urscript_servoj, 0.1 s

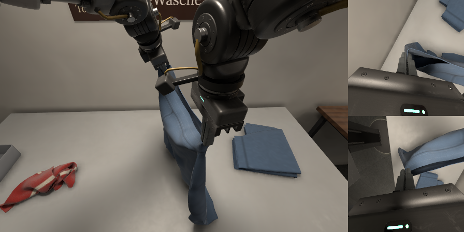R joints 142 13 -105 123 -57 40 -79, 363 -70 436, 0 0 -100, 96 27 0, 2. L joints 129 5 -126 78 -43 19 -80, 687 37 436, 48 -22 -85, -85 -35 -39, 2. Torso joints 803. Base. Head 0 42. Camera 134 0 706, 74 0 -67, 0 -100 0
servoj([2.4807, 0.2193, -1.8333, 2.1492, -0.9927, 0.7064, -1.3866]) # right
rq_move(250) # right
servoj([2.2433, 0.0804, -2.2060, 1.3659, -0.7587, 0.3283, -1.3923]) # left
rq_move(250) # left
set_torso([0.803])
set_base([0.000, 0.000, 0.0000])
set_head([-0.0002, 0.7346])

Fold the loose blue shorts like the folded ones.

servoj([2.4562, 0.1964, -1.8421, 2.1357, -0.9897, 0.6823, -1.3851]) # right
rq_move(255) # right
servoj([2.2230, 0.0876, -2.2181, 1.3618, -0.7487, 0.3150, -1.4073]) # left
rq_move(252) # left
set_base([0.000, 0.000, -0.0002])
